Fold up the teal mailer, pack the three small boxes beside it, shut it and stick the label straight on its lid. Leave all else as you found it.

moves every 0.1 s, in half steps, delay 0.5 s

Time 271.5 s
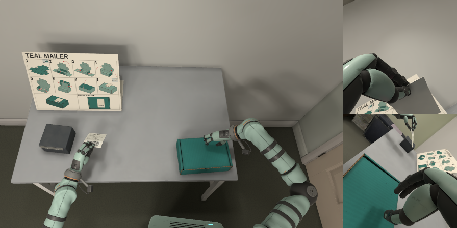C561 R569761359488599502401488511033t513517605i518562605m503563605e639731299 L443755348538538584501591458000t513467604i518458605m504457605e407774232

L600496497499498499500
L599496498499496499500
L599496498
L599496498500498500500
L599496498501496499500e591550545
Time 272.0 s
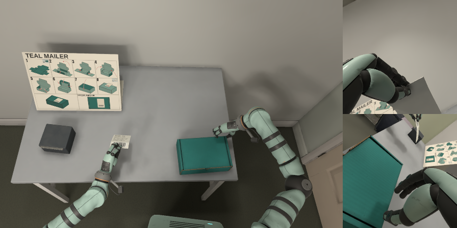C561 R579763368498600500400498507035t513515605i518563605m503563605e635729304 L470755348535538586505591458000t513467604i518458605m504457605e401764247

L599496498t502491497i499508497m500502499e599546538
L599496498500498497500e599534535
R499496499 L598498497500496497500e600526531
L598496497e600518525
L598498497499498499500
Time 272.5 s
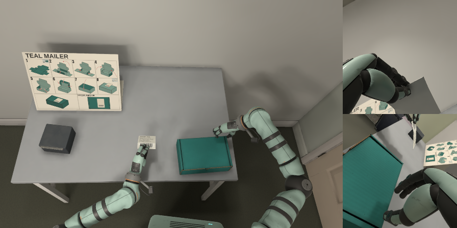C561 R579763368499600500400499507035t513515605i518563605m503563605e635729304 L499755348532538587507590458000t513467604i518458605m504457605e419776264

L598496500499496499500
L599496498
L592496497501498499500
L581498497500498497500e569478522
L571498498499498499500e552464539
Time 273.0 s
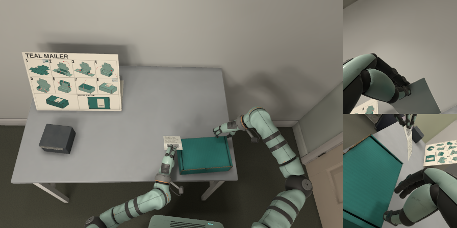C561 R579763368499600500400499507035t513515605i518563605m503563605e635729304 L527755348530537588510590458000t513467604i518459605m503457605e448786272

L566496499499498499500e545456546
L551496498e536462537
L523496497e517480517
L503496497e503492506
hold
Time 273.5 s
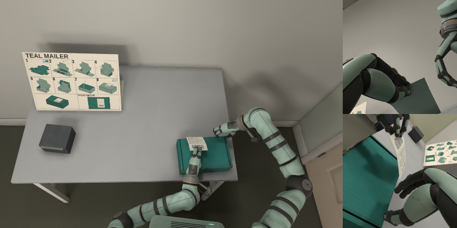C561 R580763368499600500400499507035t513515605i518563605m503563605e635729304 L553755348527537589512590459000t513467604i518459605m503457605e474784277

hold
hold
hold
L496498499
hold
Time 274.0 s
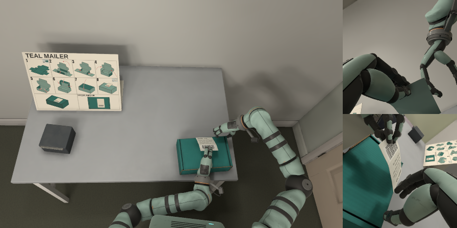C561 R579763368499600500400499507035t513515605i518563605m503563605e635729304 L562755348526537589513590459000t513467604i518459605m503457605e481777283

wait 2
L499512496e496494510
L499526496e490488518
L499530496e491484520
L499530496e493482518
L500530489e496484516
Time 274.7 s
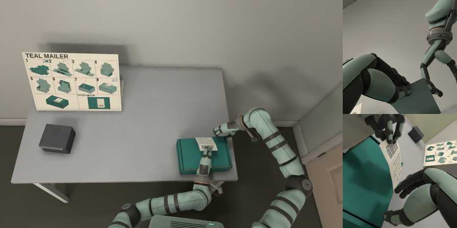C561 R579763368499600500400499507035t513515605i518563605m503563605e635729304 L561755348527537589513590458000t513467604i518459605m503457605e481777284

L500528483e498488513
L499526482e498488513
L499522484e501486513
L499512490e503490509
Le504496504
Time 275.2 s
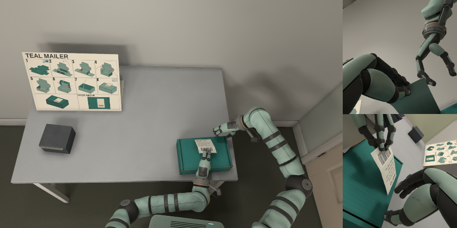C561 R579763368499600500400499507035t513515605i518563605m503563605e635729304 L562762347527537589513590459000t513467604i518459605m503457605e479774287

hold
hold
hold
hold
hold
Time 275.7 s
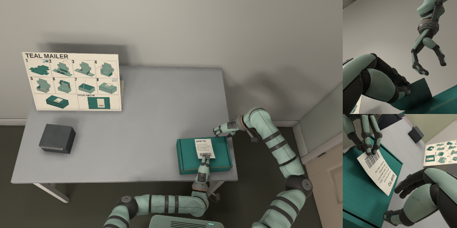C561 R579763368499600500400499507035t513515605i518563605m503563605e635729304 L562769344527537589513590459000t513467604i518459605m503457605e478771290

L499496496
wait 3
R479504493 L504502493501494499500e517498497
R458512488 L507508487500490497500e528498495
R442518487 L504504490
R431522484 L500498497500498500500
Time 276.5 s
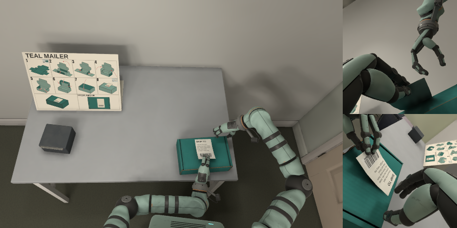C561 R579763368499600500400499507035t513515605i518563605m503563605e635729304 L562769344527537589513590459000t513467604i518459605m503457605e478772290

R434522484
R445516487 L497496497
R469508491
hold
hold
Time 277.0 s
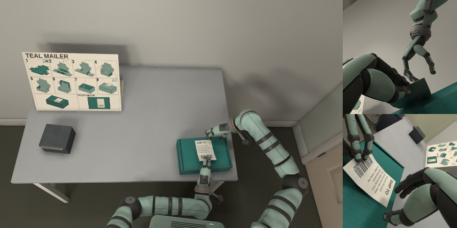C561 R569767366499600500400499507035t513515605i518563605m503563605e633732306 L563771342523537590516590459000t513467604i518459605m503457605e481771289

hold
R499512496
R499528493
R499528493
R499520496
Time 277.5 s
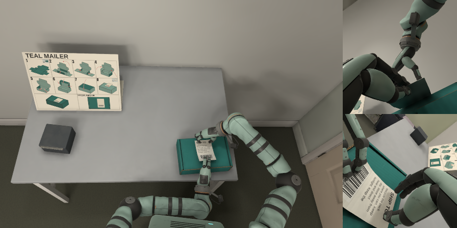C561 R560770364499600500400499507035t513515605i518563605m503563605e629735309 L563770342523537590516590459000t513467604i518459605m503457605e482772289

R499514499
R500516497
R500518497t500501500
hold
hold
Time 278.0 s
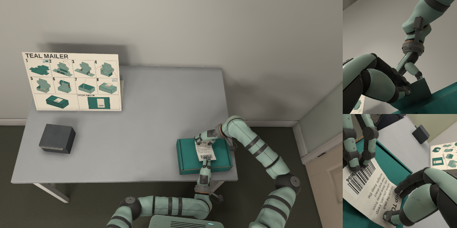C561 R560776364499600500400498507035t513515605i518563605m503563605e629738308 L563770342523537590516590459000t513467604i518459605m503457605e482772289

Rm500501501 L500494497t501495499i499503499m500502499e503494506
Rt501502500 Lt501500500i500499500m500501500e501488510
Ri500501500 L499492499t500501500m500499500e501486513
L499490499t500501500i500498501m500498500e501484513
Lt501501499i500497501m500497500e503484511
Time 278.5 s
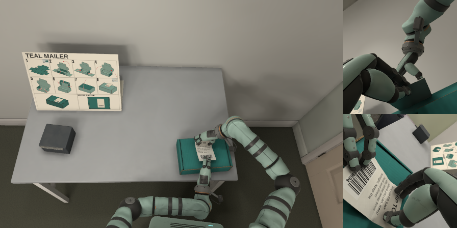C561 R560776363499600501400499507036t512514604i518563605m503563605e629738308 L563770342523537590516590459000t513467604i518459605m503457605e482771289

Rt501503501 L499492499t501501499i500495501m500496500
Rm500502501 L499492499t501508499i500490500m500491500e503486511
L500490497t501514499i500482500m500487500e503482514
L500490497t501517499i500483500m500487501e504484513
Rt501503500 L500490497t502514498m500491500e503484511
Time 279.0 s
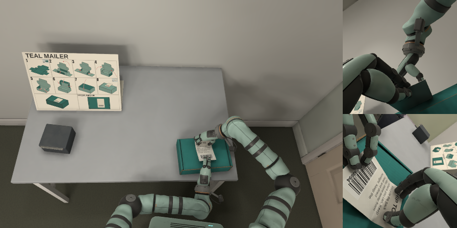C561 R560776363499600501400499507036t512514604i518563605m503563605e629738308 L563769342523537590516590459000t512470605i518459605m503456605e482768292

Li500495500m500496500
Lt503504499
Rm500502502 Lt503501500
Rt501504500 Lt503499501
Lt504498501
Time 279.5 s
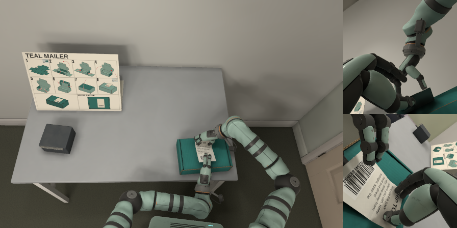C561 R560776363500600501400500507036t512515605i518563605m503563605e629738308 L563768342523536590516590460032t511486604i518442606m503441606e482764295

L500496494t504497501
L502496484t501495501
L502496473t499494501
L503496460t498494500
L503494455e507516487
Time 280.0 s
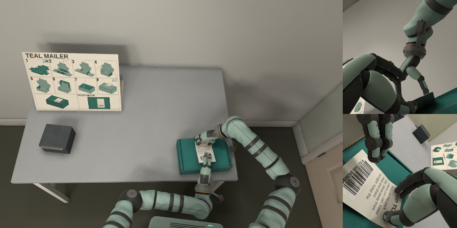C561 R560776363499600501400499507036t513515605i518563605m503563605e629738308 L563768342523536590516590460039t511491604i518439606m503439605e482763295

Rm500503501 L503492455e507514487
L503494463
L502496482
Rt502504500
hold
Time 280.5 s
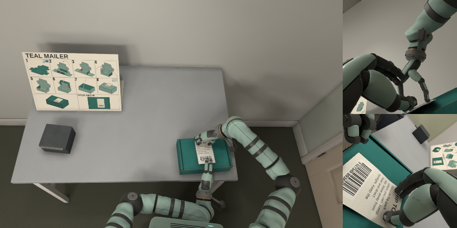C561 R560776363499600501400499507036t512515605i518564605m503563605e629738308 L564767334523537590516590459032t513484605i518439606m503439605e483766293

hold
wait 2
Rm500502502 L499500501
Rt502505500 L500500503
hold
hold
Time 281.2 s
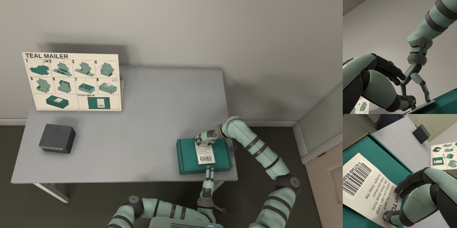C561 R560776363499600501400499507036t513515605i518564605m503563605e629738308 L564766328523537590516590459031t513483604i518439606m503439605e484769291

R499504499 L476492495499504501500t500501500i500498500m500498500
R500490494 L451486490499510504500t500507500i500492500m500493500
R502480479 L429480485497514506500t500512500i500487500m500487500e415490525
R502476459t499498500m500501500 L414476481494516508500t500517500i500484500m500484500e398476527
R503492452t499496500m500499499 L407474476496516510500t500516500i500485500m500484500e389468524
R503510458 L407474476496516510500i500490499e389458519
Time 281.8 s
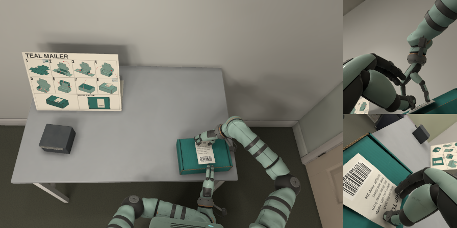C561 R560776363499600501400499507035t513516605i518564605m503563605e629738308 L564766328523537590515590459031t513483604i518439606m503439605e484769291

R502520476m500498499 L417478481496516507500e399452512
R500520492t499499500m500499499 L429482485496512507500t500502500e412450505
R499518499 L444486488497510506500e431456501
R501518499 L459490490499508504500
R501518499 L477494497
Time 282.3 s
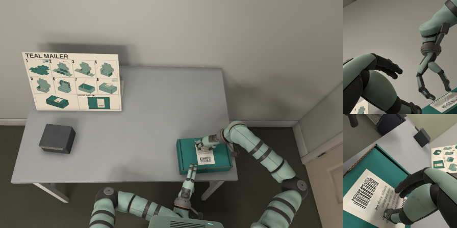C561 R561774355499600501400499507034t514517605i518564605m503564606e634736304 L543761324533543584502589454068t513501605i518420606m503420606e460765297

hold
hold
hold
Rm500501501 L500498500
Ri500499500
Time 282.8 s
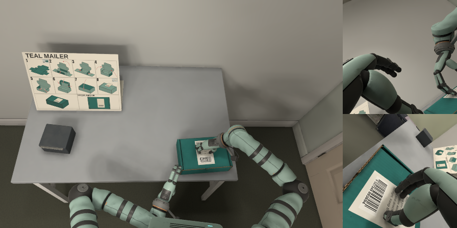C561 R561776353499600501400499508035t512516604i518564605m503563605e635737302 L527758320539547579492587452075t513504604i518417605m503417605e438753298

R501510501
R503494500
R503482489
R502470470
R503478455 L500496494500500500500
R503502452i500501500m500499500 L499496493
R502518467
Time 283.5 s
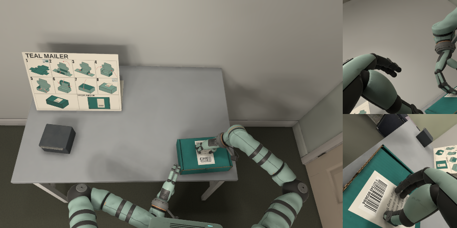C561 R561776354499600500400499507035t513515604i518563605m503563605e635737303 L527758321539547579492587452075t513504605i518417605m503417605e437753298

R500524486
R500522497
R497516500
R499520499
Rm500501500
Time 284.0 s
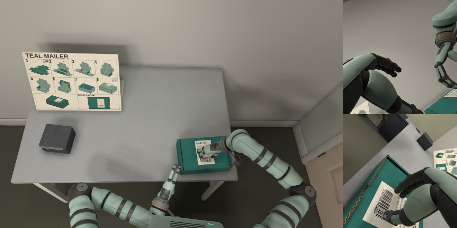C561 R562773346499600501400499507035t513516605i518563605m503564606e640733298 L527758321539547579492587452075t513504605i518417605m503417605e437753298

hold
hold
Rm500502501
R503508500t501494500i500507500m500509501
R503490500t501487500i500514500m501517500
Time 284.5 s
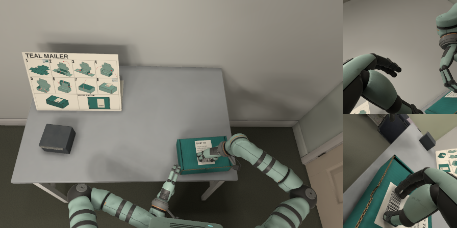C561 R562776344499600501400499507036t512515604i518563605m503562605e640735297 L527757320539547579492587452075t513504605i518417605m503417605e437753298

R514464503t501478499i500522499m501523500
R532438505t500482499i500516499m500520499
R551436503t500491500i500507500m500507500
R571448506t500498500
R580458511i500498501m500497501
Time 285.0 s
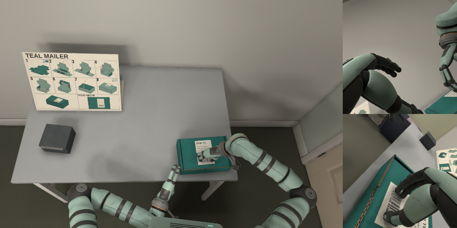C561 R562776344499600500400499507039t513514604i518567605m503565605e640735297 L527758321539548579492587451075t513504605i518417605m503417605e437753298

R580462514
R575466514
R564470511
R551476506
R540482503
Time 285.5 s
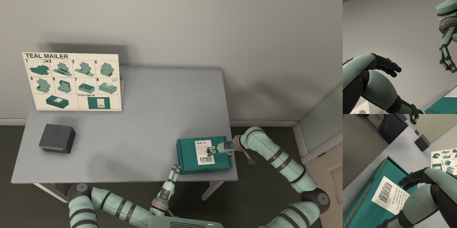C561 R576763346498600501400498507077t513495604i518584605m504585605e645726292 L527758321539547579492587451075t513504605i518417605m503417605e437753298

R524486502
R510492499
hold
hold
hold
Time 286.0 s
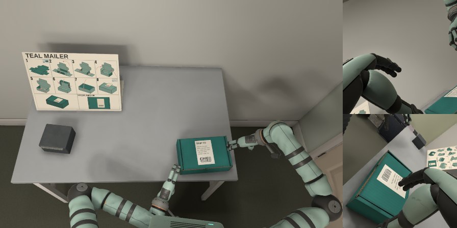C561 R595755350498600500400498507075t513495604i518583606m504583606e649718285 L527758321539548579492587451075t513504605i518417605m503417605e437753298

hold
R497498497
R496498499
hold
hold
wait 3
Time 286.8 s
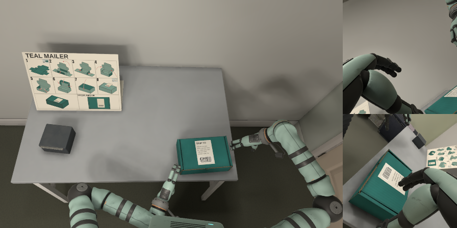C561 R597754350499600500400499507075t513495604i518583606m504583606e649717284 L527758321539548579492587451075t513504605i518417605m503417605e437753298

hold
hold
hold
hold
hold
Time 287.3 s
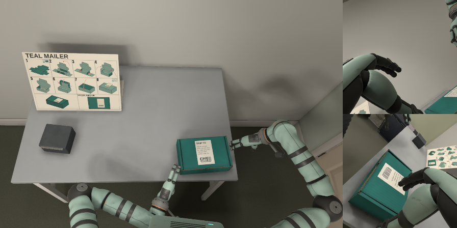C561 R597754350499600500400499507075t513495604i518583606m504583606e649717285 L527758321539548579492587451075t513504605i518417605m503417605e437753298

hold
hold
hold
hold
hold
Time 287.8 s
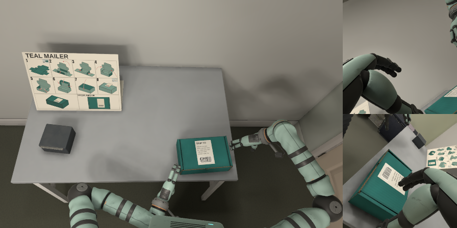C561 R597754350499600500400499507075t513495604i518583606m504583606e649717285 L527758321539548579492587451075t513504605i518417605m503417605e437753298

done
